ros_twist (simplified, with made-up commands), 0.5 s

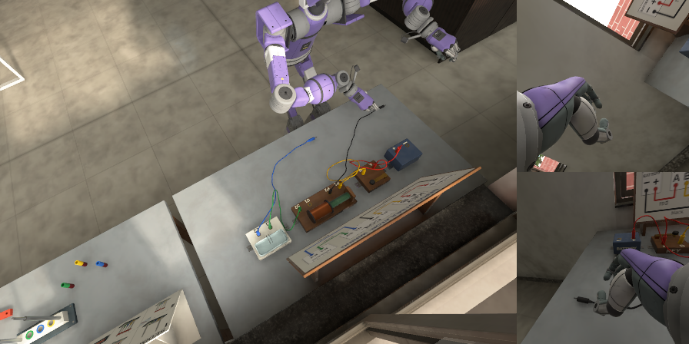R 471 102 75, 4 67 -74, 100 -6 0, 13, tips 17 27 107, 17 67 108, 6 43 74, -10 40 66. L 547 371 243, 49 40 -77, -87 16 -47, 13, tips 17 -27 106, 17 -68 108, 6 -43 74, -10 -40 66. Base. Camera 1057 -681 1158, -45 12 -88, 46 88 -12

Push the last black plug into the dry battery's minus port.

right_twist: {linear: {x: 0.000, y: 0.011, z: -0.024}, angular: {x: -0.03, y: 0.00, z: 0.02}}
right_gripper: {position: 0.013}
right_thumb: {thumb_x: 0.000, thumb_y: 0.000, thumb_z: 0.000}
right_index: {index_x: 0.000, index_y: 0.000, index_z: 0.000}
right_middle: {middle_x: 0.000, middle_y: 0.000, middle_z: 0.000}
right_ring: {ring_x: 0.000, ring_y: 0.000, ring_z: 0.000}
left_twist: {linear: {x: 0.000, y: 0.000, z: 0.000}, angular: {x: 0.00, y: 0.00, z: 0.00}}
left_gripper: {position: 0.014}
left_thumb: {thumb_x: 0.000, thumb_y: 0.000, thumb_z: 0.000}
left_index: {index_x: 0.000, index_y: 0.000, index_z: 0.000}
left_middle: {middle_x: 0.000, middle_y: 0.000, middle_z: 0.000}
left_ring: {ring_x: 0.000, ring_y: 0.000, ring_z: 0.000}
cmd_vel: {linear: {x: 0.000, y: 0.000}, angular: {z: 0.000}}
